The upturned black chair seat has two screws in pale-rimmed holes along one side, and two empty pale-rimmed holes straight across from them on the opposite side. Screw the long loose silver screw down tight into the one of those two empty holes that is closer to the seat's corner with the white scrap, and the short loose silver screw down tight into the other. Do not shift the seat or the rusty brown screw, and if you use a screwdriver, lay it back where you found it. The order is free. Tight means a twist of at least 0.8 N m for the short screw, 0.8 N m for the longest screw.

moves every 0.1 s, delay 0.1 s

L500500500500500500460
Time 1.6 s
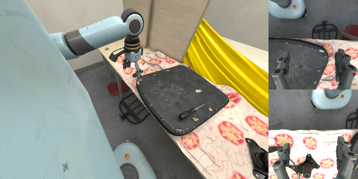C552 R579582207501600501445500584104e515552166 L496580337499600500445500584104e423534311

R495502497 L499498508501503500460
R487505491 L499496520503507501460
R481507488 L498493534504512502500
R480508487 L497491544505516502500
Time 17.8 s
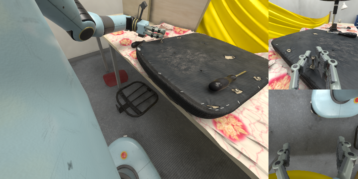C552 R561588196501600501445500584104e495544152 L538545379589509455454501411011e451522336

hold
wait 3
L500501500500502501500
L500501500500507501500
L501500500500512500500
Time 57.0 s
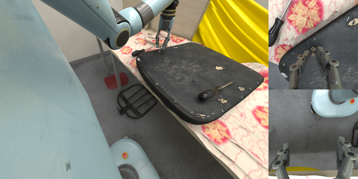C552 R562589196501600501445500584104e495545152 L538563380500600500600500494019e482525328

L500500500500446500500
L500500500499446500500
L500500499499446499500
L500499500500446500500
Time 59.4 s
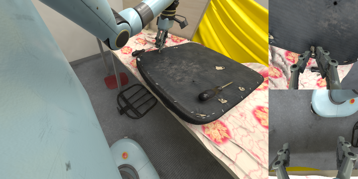C552 R562589196501600501445500584104e495545152 L538563380499600500439500421016e482525327

L500499500500444499500
L500499500499444500500
L500500500499443500500
L500500499500451500492
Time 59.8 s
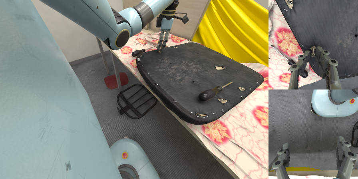C552 R562589196501600501445500584104e495545152 L538563380500600500517500401016e482525328

L499500499500492500500
L499500500500535500500
L500500500500556500500
L500499499501560500500
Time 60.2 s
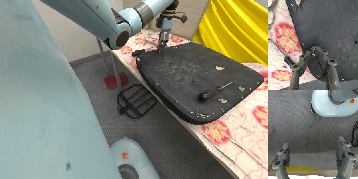C552 R562589196501600501445500584104e495545152 L538563380500600500490500401009e481525328

L500499499501561500500
L500500499500561500500
L499500500500561500500
L499499500500561500500
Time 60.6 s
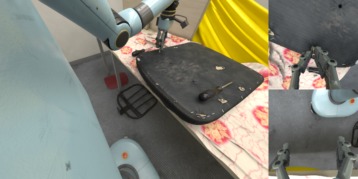C552 R562589196501600501445500584104e495545152 L538564380500600500423500436009e481525327

L499499500501561501500
L499499500501560501500
L499499500501560500500
L499499500500561500500
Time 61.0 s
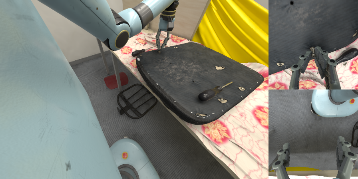C552 R562589196501600501445500584104e495545152 L538564380500600501405500531009e481526327

L499499500500561500500
L499499500501560501500
L499499500501560500500
L499499501501561500500
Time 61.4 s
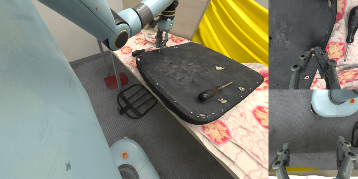C552 R562589196501600501445500584104e495545152 L538564380500600500454500589009e481525327

L500499501501561500500
L500499501501560501500
L500499500501560501500
L500499500500561500500
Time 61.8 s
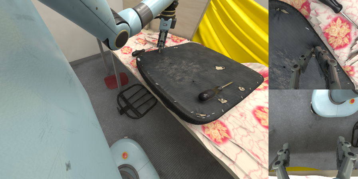C552 R562589196501600501445500584104e495545152 L538564380500600500540500592009e481525327

L500499500500561500500
L500499500501561500500
L500499500501560500500
L500499500500560500500
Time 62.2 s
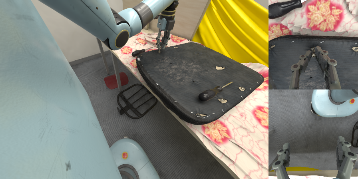C552 R562589196501600501446500584104e495545152 L538564380500600500599500515009e481525327

L500499500500561500500
L500499500500557500500
L500499500500536500500
hold
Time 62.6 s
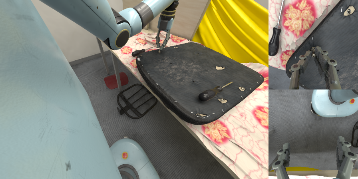C552 R562589196501600501445500584104e495545152 L538564380499600499584500446009e482525328

L500499499500502500500
hold
L500499499500496500508
L500499499500475500500
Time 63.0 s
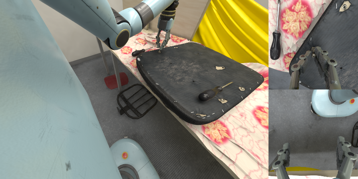C552 R562589196501600501445500584104e495545152 L538564380499600499582500443009e482525327

L500499499500453499500
L500500500500442500500
L499500501500440500500
L500499500500439500500
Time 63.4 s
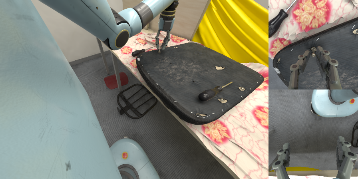C552 R562589196501600501445500584104e495545152 L538564380500600500598500518017e481525327

L500500499500439500500
L500500499499439499500
L500500500499440499500
L500499501500440500500
